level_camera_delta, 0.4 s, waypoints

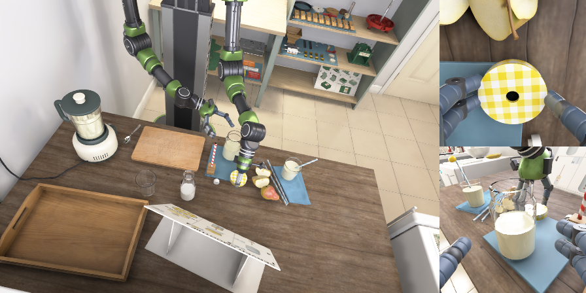R 124 902 825, 61 26 -75, -78 0 -63, 94, tips 0 -56 146, 12 56 147, -12 55 147. L 207 979 623, 0 100 0, -26 0 -97, 64, tips 0 42 145, 12 -40 146, -12 -40 147. Base. Camera 1010, 10 78 62, 99 -12 0

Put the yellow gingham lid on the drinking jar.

R499499502500500500501t500500500i500500500m500500500 L501422495500499500485t500459487i500533491m500534491 B500500500
